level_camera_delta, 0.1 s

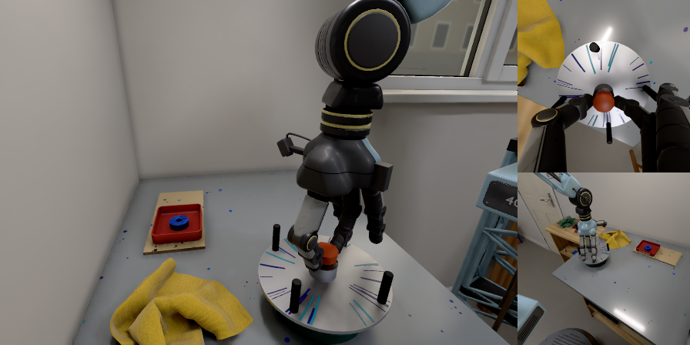R 108 257 332, 0 100 0, 74 0 67, 31, tips 0 -29 175, 30 102 174, 0 25 178, -30 98 176. Camera 361, 1 38 92, 100 -3 0

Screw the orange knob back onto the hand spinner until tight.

R501499500500500500485t500508498i500503498m500487496r500500499
